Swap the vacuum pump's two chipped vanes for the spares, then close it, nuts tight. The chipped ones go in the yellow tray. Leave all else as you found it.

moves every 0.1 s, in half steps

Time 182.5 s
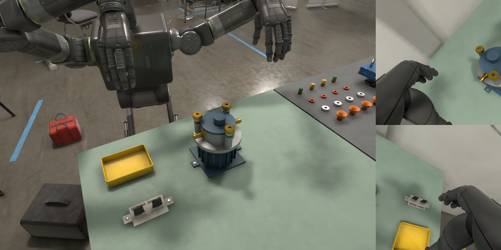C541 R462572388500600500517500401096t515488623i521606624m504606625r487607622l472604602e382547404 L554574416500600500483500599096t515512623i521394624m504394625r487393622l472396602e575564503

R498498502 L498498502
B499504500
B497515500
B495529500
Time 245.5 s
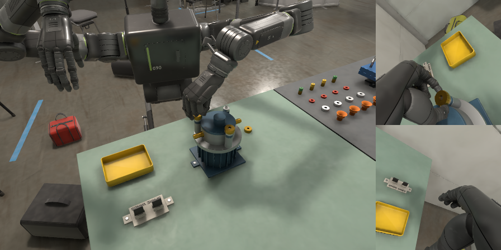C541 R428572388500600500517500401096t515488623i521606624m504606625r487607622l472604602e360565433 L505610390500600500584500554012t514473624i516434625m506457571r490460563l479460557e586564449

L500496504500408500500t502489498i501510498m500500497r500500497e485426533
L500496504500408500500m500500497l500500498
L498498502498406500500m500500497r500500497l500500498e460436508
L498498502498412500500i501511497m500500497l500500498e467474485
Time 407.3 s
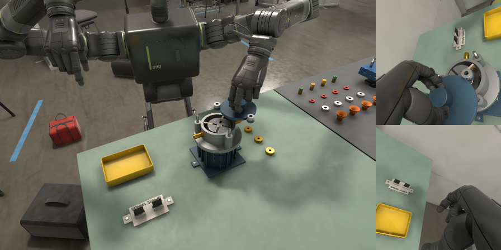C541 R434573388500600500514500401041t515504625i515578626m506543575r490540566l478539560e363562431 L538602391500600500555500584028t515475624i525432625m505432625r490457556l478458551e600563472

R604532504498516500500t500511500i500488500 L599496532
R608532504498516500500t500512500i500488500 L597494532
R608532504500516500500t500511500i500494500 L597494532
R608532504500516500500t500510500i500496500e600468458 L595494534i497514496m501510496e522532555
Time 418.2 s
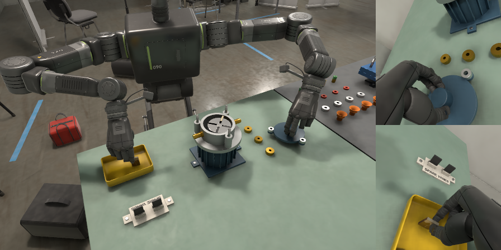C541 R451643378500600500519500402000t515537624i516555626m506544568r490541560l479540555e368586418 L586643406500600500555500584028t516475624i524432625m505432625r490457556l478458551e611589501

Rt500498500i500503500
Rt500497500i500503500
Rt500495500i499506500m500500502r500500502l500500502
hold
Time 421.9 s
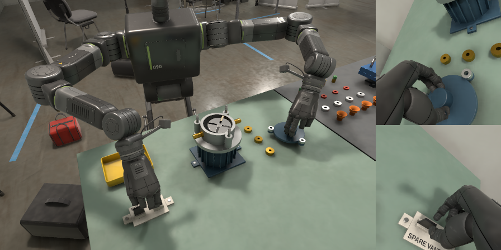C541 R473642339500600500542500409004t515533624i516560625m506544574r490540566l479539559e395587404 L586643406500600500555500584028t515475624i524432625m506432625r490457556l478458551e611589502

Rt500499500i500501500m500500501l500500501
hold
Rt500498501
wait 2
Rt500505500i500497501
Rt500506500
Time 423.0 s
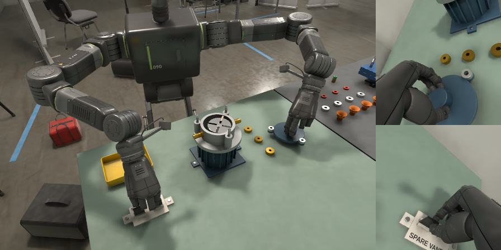C541 R473643339500600500542500409000t515539625i516556627m506544575r490540566l478539560e395588404 L586643406500600500555500584028t515475624i524432625m506432625r490457556l478458551e611589502

Rt501506497i501493497m500500498r500500499l500500498
R496500502t501509496i501492496m500500497r500500497l501500497
R496494502t501511496i501495497m500500497
R498484502500502500500m500500497r500500497l501501497
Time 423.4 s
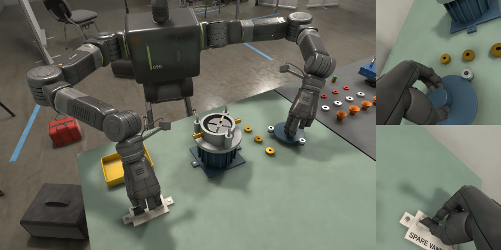C541 R472643339500600500542500409000t515539624i516554626m506544572r490540563l479539557e395588404 L586643406500600500555500584028t515475624i524432625m506432625r490457556l478458551e611589502

R498468502500506500500t501509497m500500497r500500497
R500456502500508500500
R498440502500512500500t501507498i502492497m500500497r500500497l500500498
R498416502500516500500
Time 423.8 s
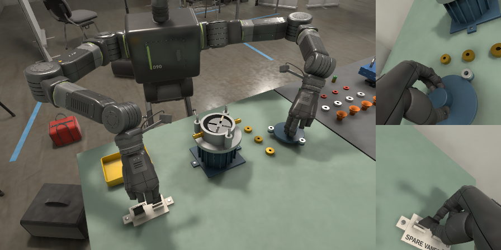C541 R473635339500600500537500407000t515540624i516555625m506544569r490540560l479540555e396584404 L586643406500600500555500584028t515475624i524432625m506432625r490457556l478458551e611589502

R498396502500520500500i501492497m500500497r500501497l500501498
R498386502500522500500
R500386502500524500500m500500497l500501498
R498384502500524500500
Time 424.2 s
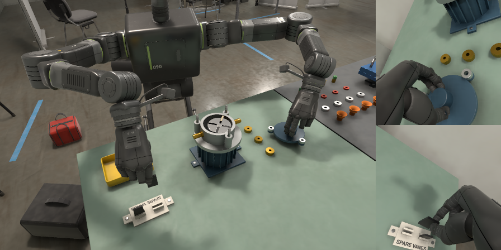C541 R473614339500600500523500403000t515540624i516555625m506544565r490541558l478541552e399574405 L586643406500600500555500584028t515475624i524432625m506432625r490457556l478458551e611589502

R509392514500526500500m500501498r500501499
R525402533500528500500
R546428558500528500500
R559460576500526500500e550454512
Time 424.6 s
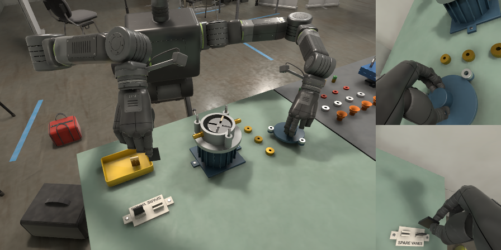C541 R478596344500600500504500400000t515540624i516555625m506545564r490542557l478541551e407563407 L586643406500600500555500584028t515475624i524432625m506432625r490457556l478458551e611589502

R567486585500526500500
R569498589500524502500
R573498591500524500500
R571498589500522500500
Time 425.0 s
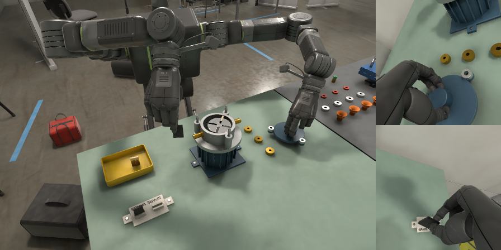C541 R492594361500600500488500401000t515540624i516555625m506545564r490542557l478541551e418556408 L586643406500600500555500584028t515475624i524432625m506432625r490457556l478458551e611589501

R573498589500524500500
R573498589500524500500
R567508585502522500500
R559526578502520500500
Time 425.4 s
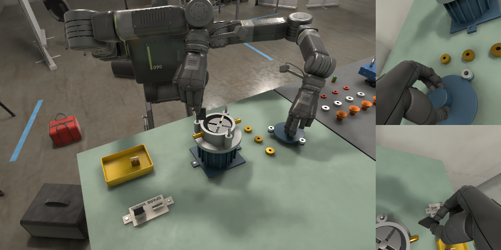C541 R507595378500600500472500404000t515540624i516555625m506545564r490542557l478541551e434553412 L586643406500600500555500584028t515475624i524432625m506432625r490457556l478458551e611589501

R542544556500514500500
R521558529500508500500
R504548508
R496526502
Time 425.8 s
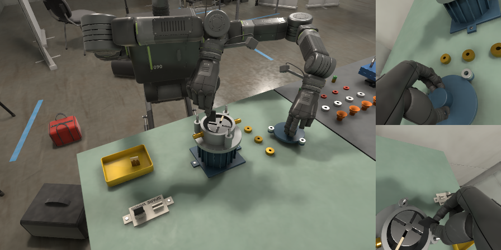C541 R512605385500600500465500406000t515540624i516555625m506545564r490542557l478541551e441557412 L586643406500600500555500584028t515475624i524432625m506432625r490457556l478458551e611589501

hold
hold
hold
R496498512498502502500
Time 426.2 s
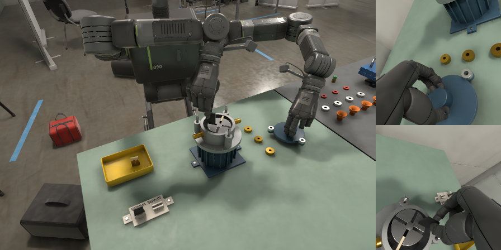C541 R512606385500600500465500406000t515540624i516555625m506545564r490542557l478541551e441557412 L586643406500600500555500584028t515475624i524432625m506432625r490457556l478458551e611589501

R491500522496504502500
R491504526494504504500 Lt504476492i498513496
R491506520
R494504512
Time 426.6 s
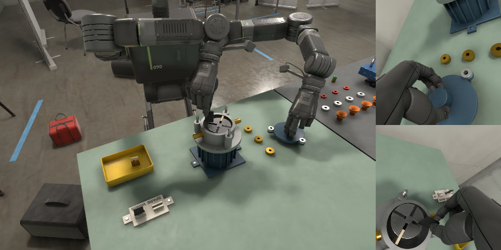C541 R511607389498600497463496407000t515540624i516555625m506545564r490542557l478541551e442556412 L586643406500600500555500584028t516475624i524432625m506432625r490457556l478458551e611589501

hold
hold
R498498502
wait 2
Lt501477493
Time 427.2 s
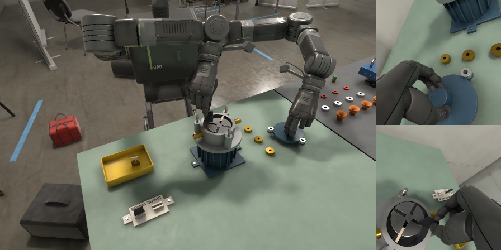C541 R511607389498600497463496407000t515540624i516555625m506545564r490542557l478541551e442556412 L586643406500600500555500584028t517475624i524432625m506432625r490457556l478458551e611589501

R496502502
R496504502
R496508502
R498508502
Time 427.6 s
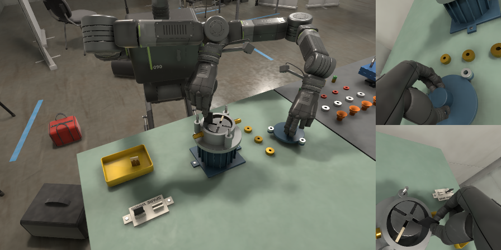C541 R511608389498600497463496407000t515540624i516555625m506545564r490542557l478541551e442557412 L586643406500600500555500584028t516475624i524432625m506432625r490457556l478458551e611589501

R498510502t502507498r499501500
R498510502
R498510502
R498510502
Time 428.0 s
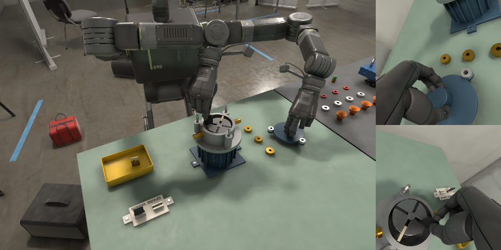C541 R511611389498600497463496407000t515539624i516555625m506545564r489543557l478541551e442558411 L586643406500600500555500584028t516475624i524432625m506432625r490457556l478458551e611589501

R498510502498498500500
R496512502498496500500
R496510502500494500500
R498510502500492500500
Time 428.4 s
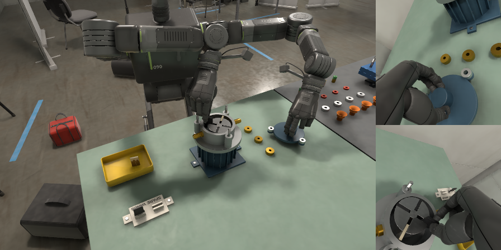C541 R511613389498600496465496406000t516539624i516555625m506545564r489543557l478541551e441559411 L586643406500600500555500584028t516475624i524432625m506432625r490457556l478458551e611589501

R498510502500492500500
R498510504500492500500
R498510502
R498510502
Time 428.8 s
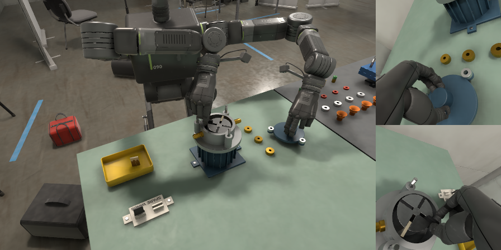C541 R511616389498600496470496405000t516540624i516555625m506545564r489543557l478541551e441560410 L586643406500600500555500584028t516475624i524432625m506432625r490457556l478458551e611589501

R498510502
R498510502
hold
Rt501505499i501495499m500499501
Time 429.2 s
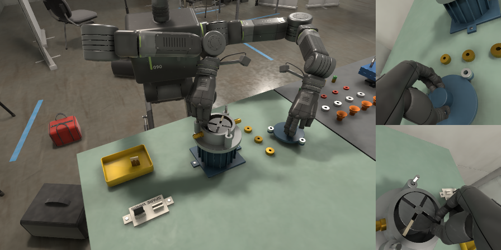C541 R511618389498600497470496405000t516540624i516555625m506545564r489543557l478541551e441561409 L586643406500600500555500584028t516475624i524432625m506432625r490457556l478458551e611589501

Rt501504499i501496499m500499502r500499501l501500502
Rm500499503r500499502
R498498502r500499503l501499502
Rt500502499i500497499m500500501r500500501l500499500 Lt500477492m499510496
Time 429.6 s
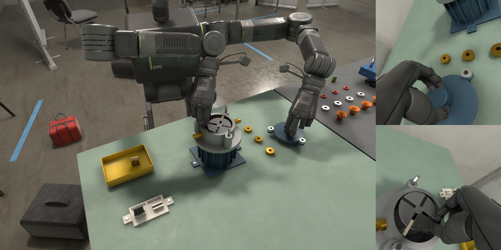C541 R511618389498600497470496405000t516540624i516556626m506544566r490542559l479541553e441561409 L586643406500600500555500584028t516475624i524432625m506432625r490457556l478458551e611589501

Rt499500500i499500500m500500498r500500498l500500499
Rt500499500i500501500r500500498
Rt500498500i500502500r500501499l500501499
Rt500498500i500502500r500501499
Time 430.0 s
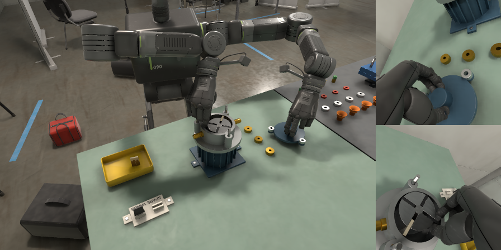C541 R511618389498600497470496405000t515538624i516557626m506544565r490541558l478541552e441561409 L586643406500600500555500584028t514475624i524432625m505432625r490457556l478458551e611589501

Rt501497500i500503500
Rt500494500i499507500m500500502r500500502l500500502
Rt500494500i499507499m500500504r500500504l501497503
Rt499495500i499507500l501498504
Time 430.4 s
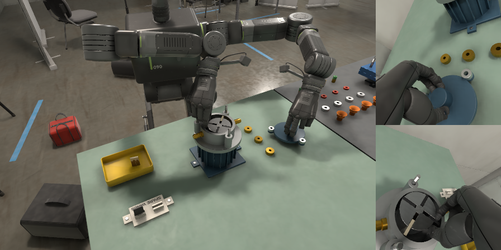C541 R511618389498600497470496405003t516534624i516560625m507544567r490542559l478540554e441561409 L586643406500600500555500584028t514475624i524432625m505432625r490457556l478458551e611589501

Rt499495500i499507500r500500503l500500502
Rt498496500m500500502l500500502 Lt503477493
R494496500i498507501m500500502r500500502
Rt498501500i499503501m500500505r500498504l501499503
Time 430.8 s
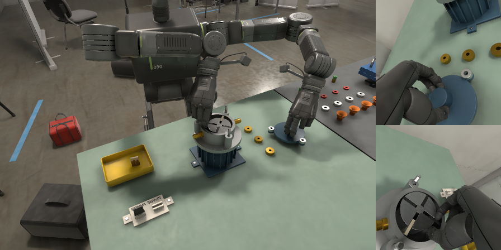C541 R511618390498600497470496405005t517532624i516561624m507544570r490542563l478539557e441561409 L586643406500600500555500584028t515475624i524432625m505432625r490457556l478458551e611589501

R494494500t499506499i500498500m500500502r500499501l501500500
R494490500t499507499i500497500m500500497r500500497l501501498
R494488502m500500497r500500497
R496482502t499500500i500500501m500500497r500500497l501501498
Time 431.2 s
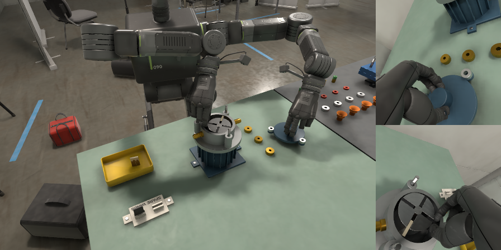C541 R511617389498600497470496405000t516538623i516558624m507544569r490541562l479540556e440561410 L586643406500600500555500584028t515475624i524432625m505432625r490457556l478458551e611589501

R498476502t500497501m500500497r500500497l500501498
R498466502502480498500t499493502i499505502m499500505r500498503l500499504
R500456502504444498500i499504501
R502450502506414498500
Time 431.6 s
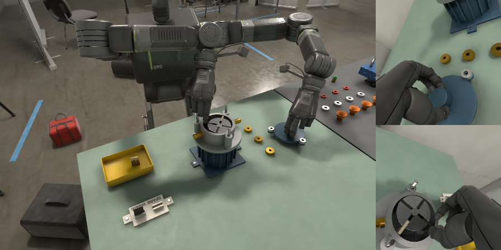C541 R511611389498600498485498401005t515533624i515562626m506543572r490539564l479539558e436558409 L586643406500600500555500584028t515475624i524432625m505432625r490457556l478458551e611589501

R510454506506400498500t500498500m500500502r500500502
R522464513504398498500r500501501
R535476519502396498500r500501501
R543484522500398498500
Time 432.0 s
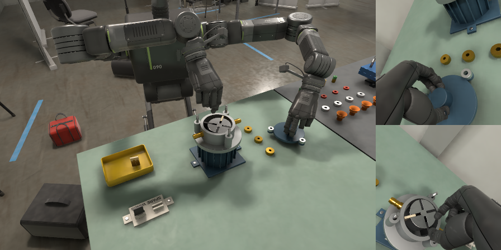C541 R515604391499600500551500414007t515531624i515563626m506543574r490540565l479539560e423561406 L586643406500600500555500584028t515475624i524432625m505432625r490457556l478458551e611589501

R547490522500398498500
R539502518500416498500
R526522513500448498500
R510528508500476498500
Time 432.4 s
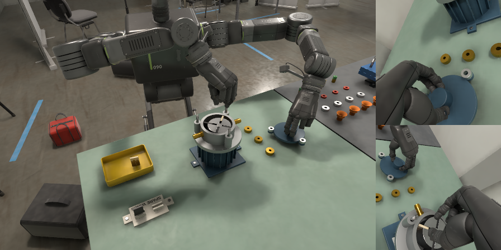C541 R523604394500600500588500452007t515531624i515563626m506543574r490540566l479539560e423570403 L586643406500600500555500584028t515475624i524432625m505432625r490457556l478458551e611589501

R502516506
hold
hold
hold
R498512502t500503500i500496500
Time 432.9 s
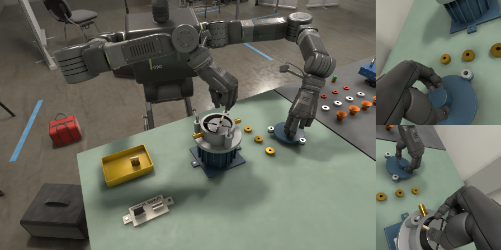C541 R524607395500600500591500458007t515531624i515563626m506543574r490540566l479539560e423572403 L586643406500600500555500584028t515475624i524432625m505432625r490457556l478458551e611589501

R500526502500502500500t501504499i501495499
R498534500t501508498i502491497m500500497r500500498l500500498
R498528500t500501500i500498500m500501500r500500501l500501500
R498518502t500503499i500497499m500500499r500500499l500500499
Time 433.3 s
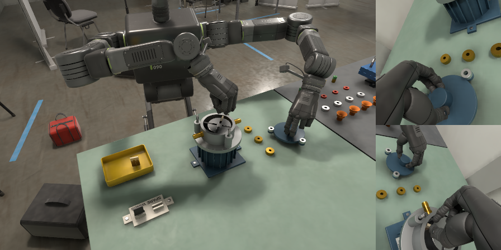C541 R524613395500600500590500457000t516536623i517556624m506544573r490540565l479539559e423574402 L586643406500600500555500584028t515475624i524432625m505432625r490457556l478458551e611589501

R498504502500500500500t500504499i500496499m500500497r500500497l501500498
Rt500498501i500503501m500500501r500500501l500500501
Ri499505502r500500502
Rm500500502r500500502l500500502
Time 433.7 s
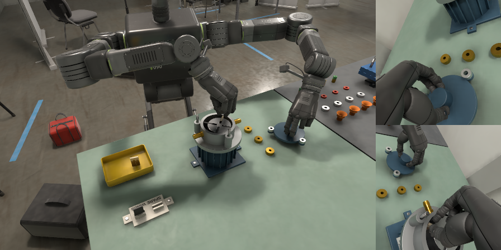C541 R524614395500600500590500457000t515536624i516558625m506544573r490540566l478539559e423575402 L586643406500600500555500584028t515475624i524432625m505432625r490457556l478458551e611589501

R498500502m500500501
R498504502 Lt501477493
R498508502
R496510502
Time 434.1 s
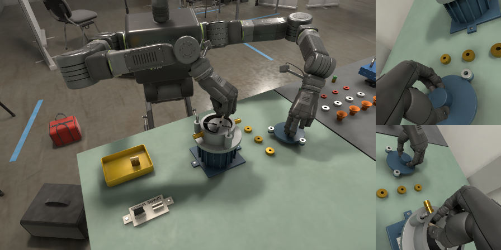C541 R524614395500600500590500457002t515534624i516559626m506544574r490540566l479539560e423575402 L586643406500600500555500584028t515475624i524432625m505432625r490457556l478458551e611589501

R496510502
R498510502i500501500
R498508502
R498508502
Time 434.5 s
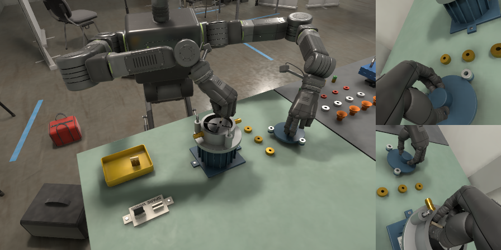C541 R524617395500600500590500457002t515534624i516558625m506544574r490540566l479539560e423576402 L586643406500600500555500584028t514475624i524432625m505432625r490457556l478458551e611589501

R498504502
Ri500503500
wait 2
Ri499504501
Rt499503500i499502501
Rt500505500i500499501
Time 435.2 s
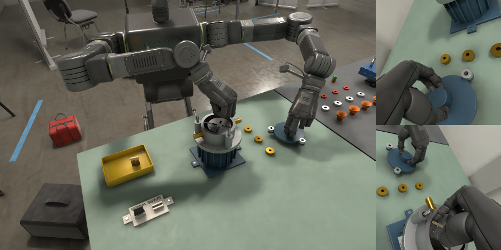C541 R524617395500600500590500457001t515535625i516558625m506544574r490540566l479539560e423577402 L586643406500600500555500584028t514475624i524432625m505432625r490457556l478458551e611589501

Rt500505500i500498501
Rt500506500i501496501
R498498502t499506500i500495500
Rt499503499i500497499
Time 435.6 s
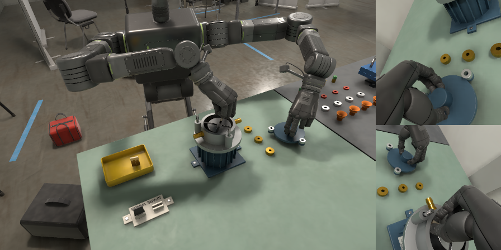C541 R524617395500600500590500457000t515539626i516555626m506544574r490540566l479539560e423577402 L586643406500600500555500584028t514475624i524432625m505432625r490457556l478458551e611589501

Rt500507497i501493497m500500499r500500499l500500499
Rt501509496i502491496m500500497r500500497l501500497
Ri501492497
Rt500510497m500500497r500500497l501501497
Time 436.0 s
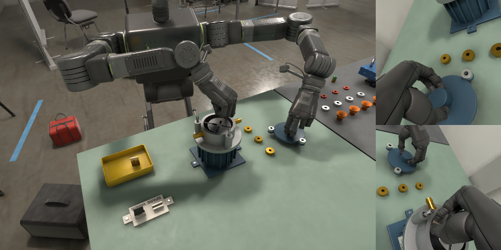C541 R524617395500600500590500457000t516539624i516554625m506544572r490540563l479539557e423577402 L586643406500600500555500584028t514475624i524432625m505432625r490457556l478458551e611589501

R498496502m500500497r500500497
R498492502i501491497m500500497r500500497l500500498
R498486502m500500497r500500497l500500498
R498480502t501510497m500500497r500500497l500500498
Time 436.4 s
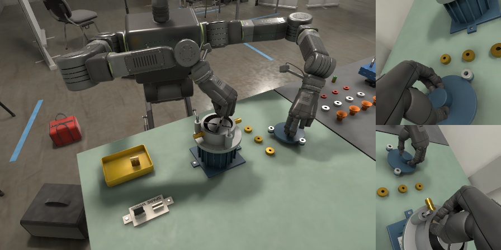C541 R524616395500600500590500457000t515539625i516555626m506544568r490540560l479540554e423576402 L586643406500600500555500584028t514475624i524432625m505432625r490457556l478458551e611589501

R498478502m500500497r500501498l500501498
R498470502m500500497r500501498l500501498
R498462502
R498450502m500501497r499501499l500501499
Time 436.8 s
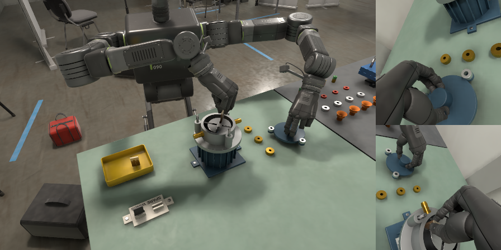C541 R524610395500600500590500457000t515539625i516555626m506544565r490541557l478541552e423574402 L586643406500600500555500584028t514475624i524432625m505432625r490457556l478458551e611589501

R498446502
R496462502
Ri502490497r500501499l500500499
Lt503477493i498514496m501510496
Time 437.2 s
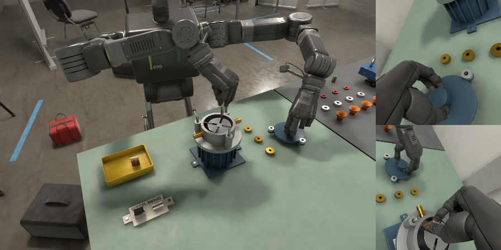C541 R524604395500600500590500457000t515540625i516555626m506545563r490542556l478542551e424570403 L586643406500600500555500584028t514475624i524432625m505432625r490457556l478458551e611589501

R498498502
hold
R496480502500502500500
R492452500500508500500
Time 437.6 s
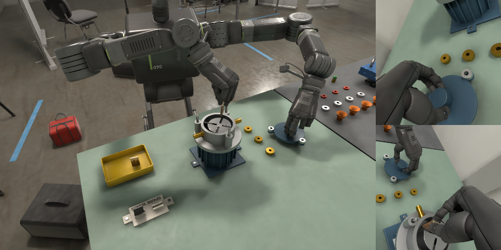C541 R524602395500600500590500456000t515539625i517555626m506545563r490542556l478542551e424570403 L586643406500600500555500584028t515475624i524432625m506432625r490457556l478458551e611589501

R470438495500512500500
R436450488500516500500
R405474478500516500500
R391488476500516500500e406496506
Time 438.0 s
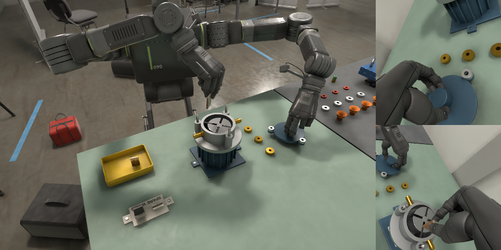C541 R511594392500600500585500447000t515539625i517555626m506545563r490542556l478542551e415565405 L586643406500600500555500584028t515475624i524432625m506432625r490457556l478458551e611589501

R389496476500516500500
R389498476500516500500
R391500476500516500500
R389498474500516500500
